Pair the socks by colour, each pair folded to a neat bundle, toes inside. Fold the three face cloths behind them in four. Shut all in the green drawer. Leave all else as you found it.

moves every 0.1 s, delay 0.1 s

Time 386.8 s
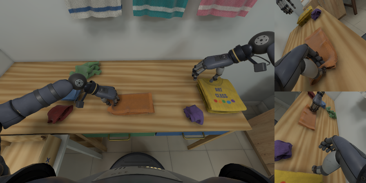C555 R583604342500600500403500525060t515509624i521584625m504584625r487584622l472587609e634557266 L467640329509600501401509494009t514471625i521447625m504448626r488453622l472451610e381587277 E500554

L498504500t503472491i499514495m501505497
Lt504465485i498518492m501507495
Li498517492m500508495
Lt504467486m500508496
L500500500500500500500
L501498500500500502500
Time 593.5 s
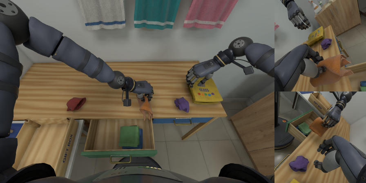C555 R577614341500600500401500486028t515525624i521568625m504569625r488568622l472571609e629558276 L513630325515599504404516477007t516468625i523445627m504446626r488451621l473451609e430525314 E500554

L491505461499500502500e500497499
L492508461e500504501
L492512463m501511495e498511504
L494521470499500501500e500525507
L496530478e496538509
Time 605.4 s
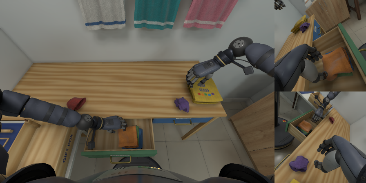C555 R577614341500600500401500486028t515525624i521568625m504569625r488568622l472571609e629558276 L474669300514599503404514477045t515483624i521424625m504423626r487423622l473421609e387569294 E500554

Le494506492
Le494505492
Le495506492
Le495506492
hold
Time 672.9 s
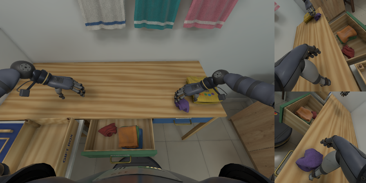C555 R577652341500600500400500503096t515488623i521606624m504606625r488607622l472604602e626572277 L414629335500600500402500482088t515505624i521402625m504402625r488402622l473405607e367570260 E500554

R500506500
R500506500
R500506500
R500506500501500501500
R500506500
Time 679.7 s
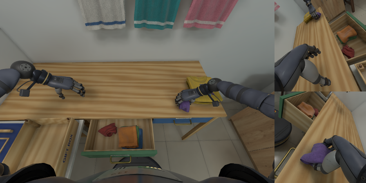C555 R577664341497600501400497503043t516518624i521576625m504576625r488570622l473572609e623578278 L414629335500600500402500482088t515505624i521402625m504402625r488402622l473405607e367570260 E500554

R499486499
R499486500499501499500
R498486500
R499488499
R499489499
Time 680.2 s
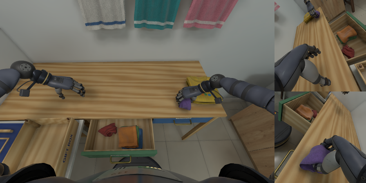C555 R576657340498600500400498504043t516518624i521576625m504576625r488570622l473572609e625574277 L414629335500600500402500482088t515505624i521402625m504402625r488402622l473405607e367570260 E500554

R499491499
R499494499
R500497500
hold
hold
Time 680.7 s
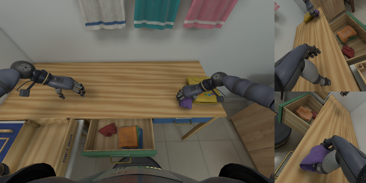C555 R576654340498600500400498504043t516518624i521576625m504576625r488570622l473572609e626573276 L414629335500600500402500482088t515505624i521402625m504402625r488402622l473405607e367570260 E500554

hold
hold
R493500499
R485499498e498497505
R477499498
R472499498
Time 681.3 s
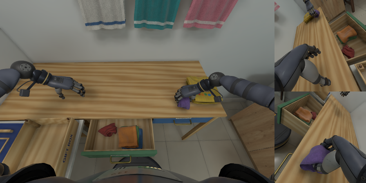C555 R571654340498600500400498504043t516518624i521576625m504576625r488570622l473572609e625572278 L414629335500600500402500482088t515505624i521402625m504402625r488402622l473405607e367570260 E500554

R469499497
R469499497
R469499497
R469499497
R469499497e491499513
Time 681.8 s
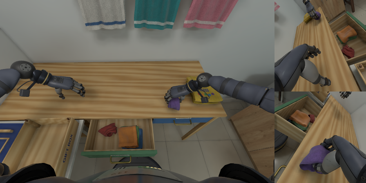C555 R554654338498600500400498504043t516518624i521576625m504576625r488570622l473572609e621574283 L414629335500600500402500482088t515505624i521402625m504402625r488402622l473405607e367570260 E500554

R469499497501499500500
R469498497
R469499497
R469499497
R469499498
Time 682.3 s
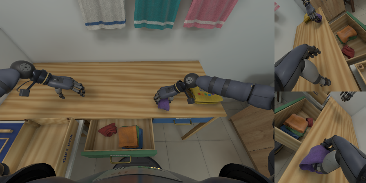C555 R537653337498600500400498503043t516518624i521576625m504576625r488570622l473572609e616575290 L414629335500600500402500482088t515505624i521402625m504402625r488402622l473405607e367570260 E500554

R469499497
R469499497e485498515
R470499495
R470499494
R471500492
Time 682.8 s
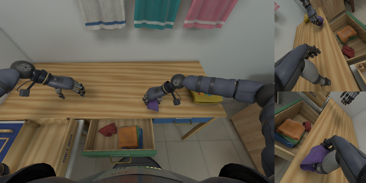C555 R521653335499600500400499503043t516518624i521576625m504576625r488570622l473572609e607575297 L414629335500600500402500482088t515505624i521402625m504402625r488402622l473405607e367570260 E500554

R471500490
R472500487
R472500486
R473500485e484499511
R474501484 Le499496500
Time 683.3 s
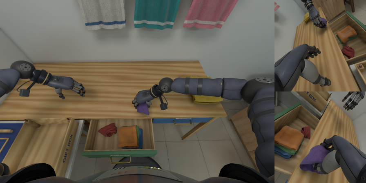C555 R506653329498600500400498503043t516518624i521576625m504576625r488570622l473572609e599576303 L414629335500600500402500482088t515505624i521402625m504402625r488402622l473405607e367570260 E500554

R474500484500500500500
R474500483
R473500483
R473501483
R474501484
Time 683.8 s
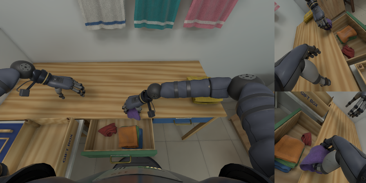C555 R492653320499600500400499503043t516518624i521576625m504576625r488570622l473572609e590578308 L414629335500600500402500482088t515505624i521402625m504402625r488402622l473405607e367569260 E500554

R474500484500500499500
R474500484
R473500484
R474501484
R474501484e477508503
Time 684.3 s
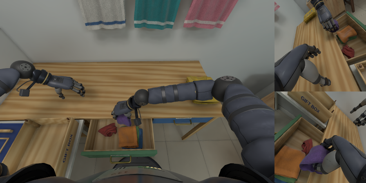C555 R478654312500600500400500503043t516518624i521576625m504576625r488570622l473572609e578583310 L414629335500600500402500482088t515505624i521402625m504402625r488402622l473405607e367569260 E500554

R474501484
R474501484
R474502483
R474502483
R475503483
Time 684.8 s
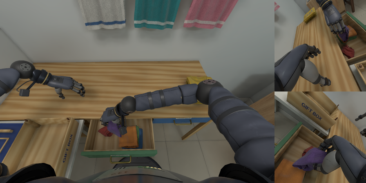C555 R464655303500600500400500503043t516518624i521576625m504576625r488570622l473572609e565588310 L414629335500600500402500482088t515505624i521402625m504402625r488402622l473405607e367569260 E500554

R475505483t499496500i500504500m500504500r500508500l500508500
R476507483
R485505489i500503500r500508500l500507500
Rt500499500l500504500
Rl500502500
